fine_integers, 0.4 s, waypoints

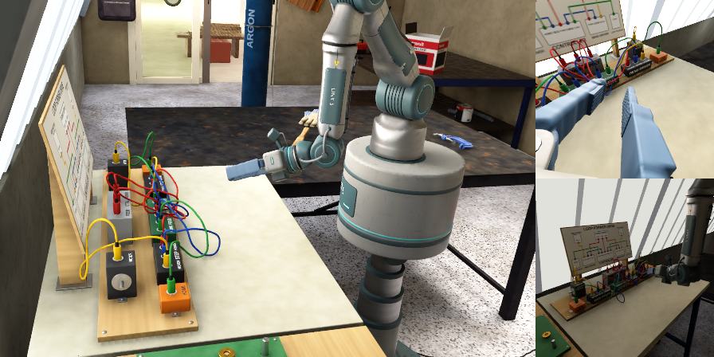R 507 129 134, 85 -34 -40, -49 -80 -35, 30. Base. Camera 630 1396 655, -15 -91 -38, -99 13 7
50684,12950,13398,-24297,9904,-17086,2987,0,0,0

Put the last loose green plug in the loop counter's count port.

47898,15288,13634,-23668,10877,-16234,2987,-5,0,-2
